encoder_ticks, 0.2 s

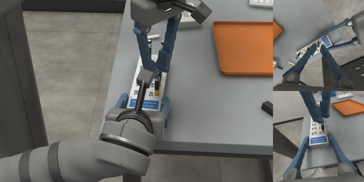R joints 20 23 -24 102 -121 109 -103, 404 -22 24, -28 86 -42, 95 31 0, 69. L joints 107 18 -110 113 -104 84 -139, 413 16 96, -1 1 -100, -41 -91 0, 14. Camera 694 -627 604, -35 69 -63, 90 45 -1
2273,2314,1776,3207,667,3286,875,69,3269,2258,791,3334,868,3003,472,14

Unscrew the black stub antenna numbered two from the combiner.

2272,2314,1776,3207,668,3286,874,59,3255,2257,782,3336,851,2988,486,14
